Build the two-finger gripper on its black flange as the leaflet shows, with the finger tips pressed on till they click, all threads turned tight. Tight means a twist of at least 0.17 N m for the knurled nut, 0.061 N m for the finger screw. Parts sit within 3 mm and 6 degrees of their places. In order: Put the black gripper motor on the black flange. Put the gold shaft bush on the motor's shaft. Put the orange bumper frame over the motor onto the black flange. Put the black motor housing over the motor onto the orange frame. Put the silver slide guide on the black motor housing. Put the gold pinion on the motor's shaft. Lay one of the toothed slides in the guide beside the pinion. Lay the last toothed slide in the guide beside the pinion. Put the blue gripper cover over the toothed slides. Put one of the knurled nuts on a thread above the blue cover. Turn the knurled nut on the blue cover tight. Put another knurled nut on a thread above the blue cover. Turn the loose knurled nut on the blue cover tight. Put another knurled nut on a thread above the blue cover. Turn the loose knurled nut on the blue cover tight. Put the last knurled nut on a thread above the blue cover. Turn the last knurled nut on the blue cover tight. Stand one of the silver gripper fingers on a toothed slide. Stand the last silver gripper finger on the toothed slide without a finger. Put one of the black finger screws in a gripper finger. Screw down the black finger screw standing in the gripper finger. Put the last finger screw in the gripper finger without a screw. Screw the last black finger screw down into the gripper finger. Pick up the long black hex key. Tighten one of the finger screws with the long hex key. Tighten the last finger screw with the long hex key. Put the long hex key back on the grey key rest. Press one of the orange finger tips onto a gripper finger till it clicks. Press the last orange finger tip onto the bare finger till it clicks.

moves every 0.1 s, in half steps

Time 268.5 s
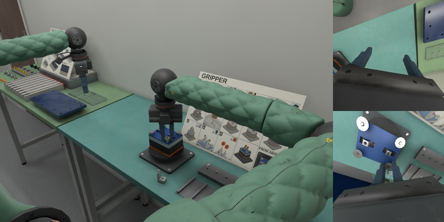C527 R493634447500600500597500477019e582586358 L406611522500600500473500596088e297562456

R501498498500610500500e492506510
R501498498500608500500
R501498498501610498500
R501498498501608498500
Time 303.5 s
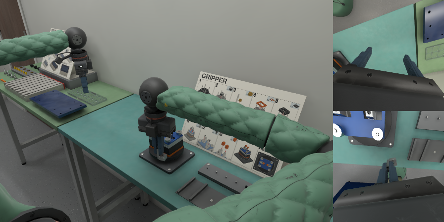C527 R486633431500600500589500454006e584593354 L406611522500600500473500596088e297562456

R522428576500528500500
R523440579500528500500
R523452574503526499500
R517464560503522499500
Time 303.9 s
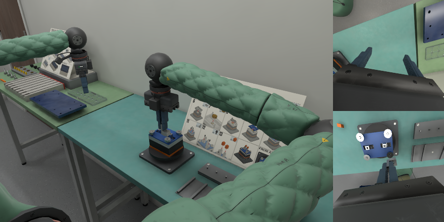C527 R491620448500600500578500437006e580586361 L406611522500600500473500596088e297562456

R514474544503516499500
R509486525501510498500
R505494512500506500500
hold
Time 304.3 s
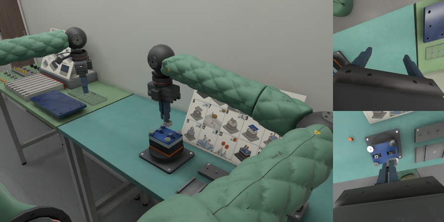C527 R493617456500600500572500430006e577584365 L406611522500600500473500596088e297562456

R501498498
hold
hold
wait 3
R504508500501500503500
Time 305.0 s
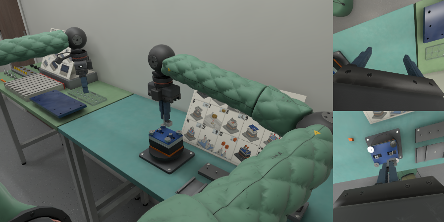C527 R493617456500600500572500430006e577584365 L406611522500600500473500596088e297562456

R505518503501500507500
R508522502500500509500
R510522503501500510500
R507522504501500510500
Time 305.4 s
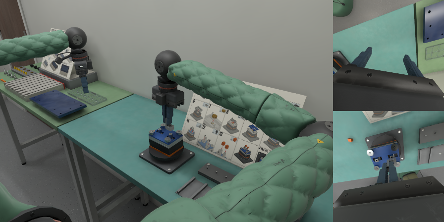C527 R494623457493600500571505430006e579589362 L406611522500600500473500596088e297562456

R505520503501500507500
R503518499500500504500
R501514498
R501508498
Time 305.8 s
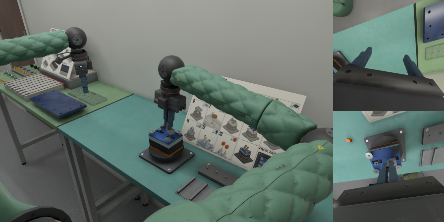C527 R495627458491600500571507430006e579592361 L406611522500600500473500596088e297562456

R501504498
R499502497
R497500496
R496500495
